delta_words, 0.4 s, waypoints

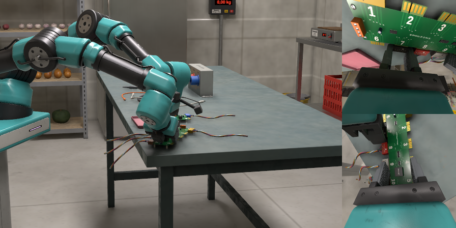R -12 459 1721, 19 62 77, 95 10 -31, 51. L -24 467 1837, -20 98 6, -33 -1 -94, 29. Camera 487, 0 22 98, 100 -1 0

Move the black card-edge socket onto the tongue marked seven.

R left 4 down 5 away 3 ccw 3 close 13 L left 7 away 1 ccw 2 close 11
